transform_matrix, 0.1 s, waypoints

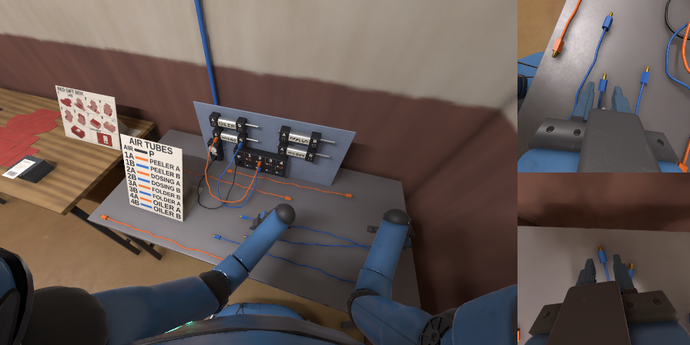R 421 -561 819, -2 -51 -86, -100 4 0, 32. L 436 45 817, 3 52 -86, 100 -6 0, 32. Base. Camera 106 3 1638, 62 3 -78, 4 -100 0
right matrix: -0.033 -0.999 -0.016 0.421 -0.857 0.036 -0.515 -0.561 0.515 -0.003 -0.857 0.819; gripper: 0.032
left matrix: 0.049 0.998 0.029 0.436 0.854 -0.057 0.517 0.045 0.518 0.000 -0.855 0.817; gripper: 0.032
base: 0.000 0.000 0.000

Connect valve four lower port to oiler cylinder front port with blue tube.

right matrix: 0.038 -0.998 0.041 0.425 -0.777 -0.055 -0.627 -0.569 0.628 -0.008 -0.778 0.792
left matrix: 0.063 0.997 0.051 0.437 0.777 -0.081 0.624 0.051 0.626 0.001 -0.780 0.791
